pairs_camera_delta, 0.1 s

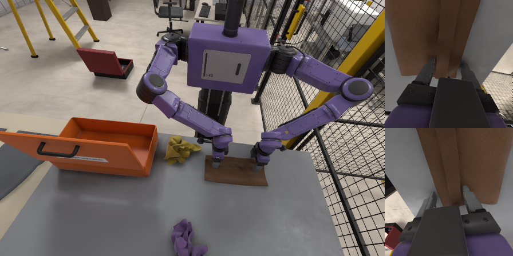R 115 158 894, -4 60 80, -9 79 -60, 67. L 316 175 892, -4 61 79, 9 -79 61, 67. Base. Camera 1657, 4 -62 -78

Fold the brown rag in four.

R: position x=+0 y=-3 z=+4 rotation rx=-0.1 ry=+0.2 rz=+0.0 grip=+5 | L: position x=+0 y=-3 z=+4 rotation rx=+0.5 ry=-0.2 rz=+0.2 grip=+5
